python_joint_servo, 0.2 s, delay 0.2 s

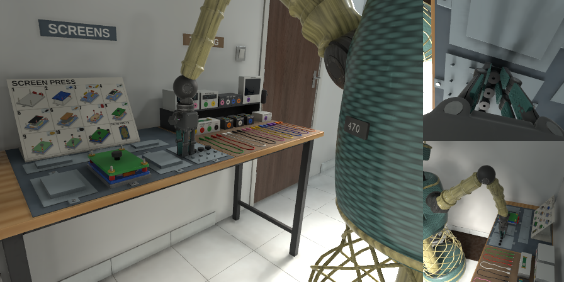R joints 151 38 -26 123 -53 -20 -27, 478 -557 21, 0 0 -100, 57 -82 0, 21. Torso joints 621. Base. Camera 487 412 349, -10 -95 -29, -99 10 3
arm.servo_j([2.642, 0.671, -0.456, 2.154, -0.927, -0.356, -0.464])
arm.gripper.move(0.021)
torso.move(0.621)
base.move(0.000, 0.000, 0.000)

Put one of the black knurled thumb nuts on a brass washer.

arm.servo_j([2.689, 0.680, -0.393, 2.159, -0.971, -0.444, -0.591])
arm.gripper.move(0.000)
